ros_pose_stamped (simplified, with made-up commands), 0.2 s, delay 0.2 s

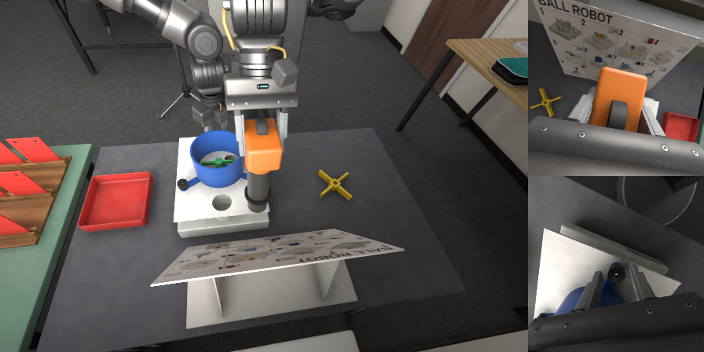R 389 -38 127, 0 0 -100, -80 60 0, 42. L 616 128 348, 39 12 -91, 30 -95 0, 58. Base. Camera 907 162 667, -58 -5 -81, -15 99 5
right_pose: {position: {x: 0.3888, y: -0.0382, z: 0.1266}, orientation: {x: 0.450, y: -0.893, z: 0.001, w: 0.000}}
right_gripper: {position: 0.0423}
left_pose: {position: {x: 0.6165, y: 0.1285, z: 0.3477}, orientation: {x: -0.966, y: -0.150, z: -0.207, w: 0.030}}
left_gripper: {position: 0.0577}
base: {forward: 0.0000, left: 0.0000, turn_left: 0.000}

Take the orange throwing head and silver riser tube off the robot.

right_pose: {position: {x: 0.3885, y: -0.0385, z: 0.1266}, orientation: {x: 0.450, y: -0.893, z: 0.001, w: 0.000}}
left_pose: {position: {x: 0.6132, y: 0.2363, z: 0.3409}, orientation: {x: -0.967, y: -0.149, z: -0.205, w: 0.034}}
left_gripper: {position: 0.0477}
